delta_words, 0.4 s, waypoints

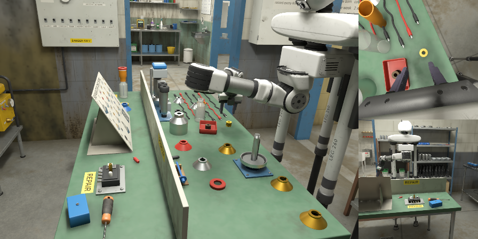R 268 504 1346, 1 93 36, 100 -1 -1, 52. Base. Camera 608, 1 38 92, 100 -3 0

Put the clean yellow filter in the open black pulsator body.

R right 19 down 18 away 12 tipaway 1 cw 10 B500500500
